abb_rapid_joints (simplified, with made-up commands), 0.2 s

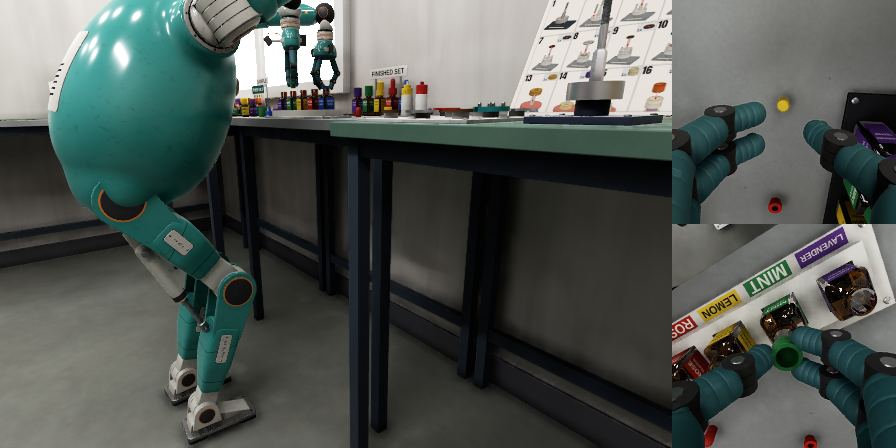R joints 147 37 -91 100 120 -79 24, 400 60 972, 0 0 -100, 43 90 0, 10, tips 0 -14 145, 12 13 147, -12 12 146. L joints 136 57 -97 73 -66 89 41, 607 177 971, 0 0 -100, 100 0 0, 24, tips 0 22 146, 12 -20 146, -12 -20 146. Torso joints 372. Base. Camera -270 -1100 883, 56 78 -28, 81 -58 -2
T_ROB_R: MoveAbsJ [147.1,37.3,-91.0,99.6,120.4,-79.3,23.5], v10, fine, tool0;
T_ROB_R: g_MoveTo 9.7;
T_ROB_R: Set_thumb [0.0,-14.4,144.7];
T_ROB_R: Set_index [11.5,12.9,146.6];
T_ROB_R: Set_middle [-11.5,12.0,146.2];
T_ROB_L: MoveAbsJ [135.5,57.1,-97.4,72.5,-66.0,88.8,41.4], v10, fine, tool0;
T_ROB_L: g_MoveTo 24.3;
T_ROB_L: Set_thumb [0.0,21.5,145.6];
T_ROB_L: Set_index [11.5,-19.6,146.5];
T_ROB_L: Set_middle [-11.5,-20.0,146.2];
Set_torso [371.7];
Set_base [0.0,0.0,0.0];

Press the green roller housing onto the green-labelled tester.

T_ROB_R: MoveAbsJ [147.0,37.4,-91.0,99.6,120.3,-79.2,23.4], v10, fine, tool0;
T_ROB_R: g_MoveTo 0.0;
T_ROB_R: Set_thumb [0.0,-3.6,139.9];
T_ROB_R: Set_index [11.5,1.9,142.6];
T_ROB_R: Set_middle [-11.5,4.6,143.3];
T_ROB_L: g_MoveTo 24.1;
T_ROB_L: Set_thumb [0.0,21.1,146.3];
T_ROB_L: Set_index [11.5,-19.8,146.4];
T_ROB_L: Set_middle [-11.5,-20.4,146.3];
